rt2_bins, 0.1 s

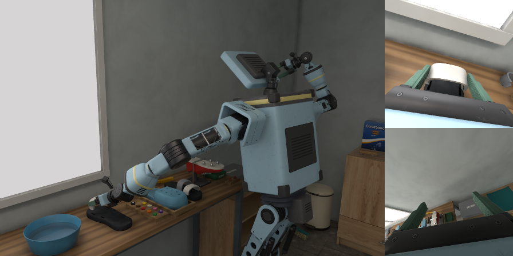R 329 -466 1446, 82 29 -49, 10 -92 -38, 110. L 446 729 878, 88 15 -44, 18 -98 1, 87. Base. Camera -896 1340 1544, 73 -65 -22, -66 -75 1

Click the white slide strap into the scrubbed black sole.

0 128 128 128 128 128 128 0 126 127 123 127 130 127 97 128 128 128
